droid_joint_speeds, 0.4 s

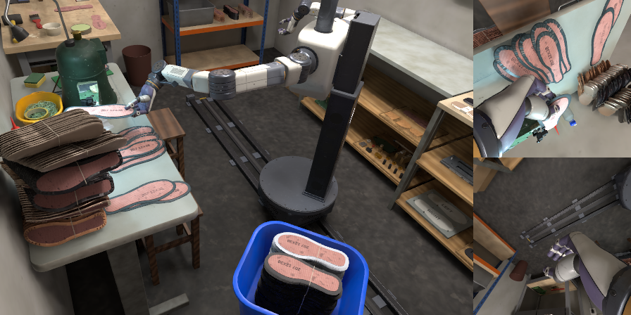R joints 100 109 -97 118 -108 62 29, 437 -580 884, 91 -27 -32, -30 9 -95, 21, tips 15 28 125, 21 65 125, 4 65 126, -12 65 121, -27 67 109. L joints 94 61 -106 76 -144 89 95, 579 660 908, 23 97 10, 10 -13 99, 0, tips 15 -37 125, 22 -52 126, 4 -51 124, -12 -48 122, -27 -49 109. Torso joints 547. Base. Camera -294 1535 1706, 31 -69 -65, -89 -46 6

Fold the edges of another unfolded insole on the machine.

[0.00, 0.00, 0.00, 0.00, 0.00, 0.00, 0.00, 0.78, 0.000, 0.000, 0.000, 0.000, 0.000, 0.000, 0.000, 0.000, 0.000, 0.000, 0.000, 0.000, 0.000, 0.000, 0.000, 0.01, 0.02, 0.01, 0.10, -0.01, 0.04, 0.02, 1.00, 0.000, 0.000, 0.000, 0.000, 0.000, 0.000, 0.000, 0.000, 0.000, 0.000, 0.000, 0.000, 0.000, 0.000, 0.000, 0.000, 0.000, 0.000, 0.000]
